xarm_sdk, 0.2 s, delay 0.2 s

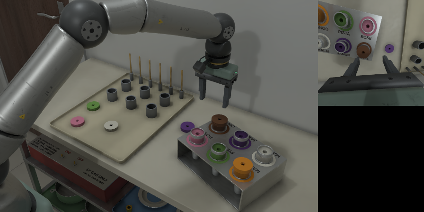R 613 -267 174, 0 0 -100, 1 100 0, 66. Base. Camera -154 -628 735, 66 49 -57, 58 -81 -2
arm.set_servo_cartesian([612.6, -267.1, 173.6, -179.8, 0.1, 179.6])
arm.set_gripper_position(512)
base.move(0.0, 0.0, 0.0)

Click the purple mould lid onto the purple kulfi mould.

arm.set_servo_cartesian([629.7, -193.9, 109.5, -179.9, -0.1, 179.6])
